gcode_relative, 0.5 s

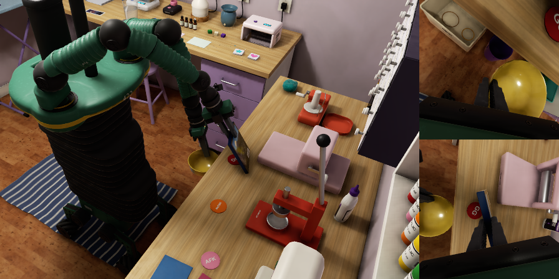R 628 97 1003, 46 19 -87, 80 33 50, 13. L 504 140 797, 39 -8 -92, 33 -92 23, 7. Base. Camera 992 -815 1868, -33 66 -68, 87 49 5

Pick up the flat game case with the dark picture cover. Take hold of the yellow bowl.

T1 G91 G1 X-58.1 Y-22.8 Z2.6 A-1.1 B2.5 C-0.7 S0.0
T2 G91 G1 X0.0 Y0.0 Z0.0 A0.0 B0.0 C0.0 S0.0
